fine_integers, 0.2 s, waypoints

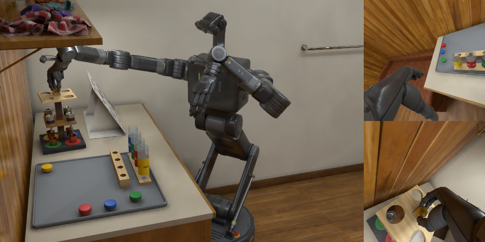R 556 -589 1111, 0 0 -100, -25 -97 0, 24, tips 15 26 124, 25 64 126, 6 65 125, -10 42 56, -22 42 51. L 499 149 1135, 0 0 -100, -100 0 0, 96, tips 15 12 123, 21 -106 124, 4 -106 125, -13 -107 122, -28 -104 102. Base. Camera 1766 796 1665, -80 -46 -38, -50 86 1
55572,-58910,111074,31153,-3973,-42,2372,1506,2560,12447,2502,6405,12590,560,6460,12508,-1037,4232,5597,-2204,4194,5059,49911,14852,113498,22208,-22179,-62,9600,1505,1200,12308,2109,-10566,12423,399,-10620,12530,-1253,-10691,12154,-2813,-10437,10222,0,0,0

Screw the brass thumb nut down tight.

55582,-58769,111070,31260,-3101,-55,2586,1507,2478,12445,2500,6605,12586,560,6665,12503,-1012,4217,5621,-2149,4150,5085,49903,14858,113487,22210,-22179,-67,9600,1505,1200,12308,2108,-10565,12424,400,-10619,12530,-1253,-10691,12154,-2813,-10437,10222,1,1,-3
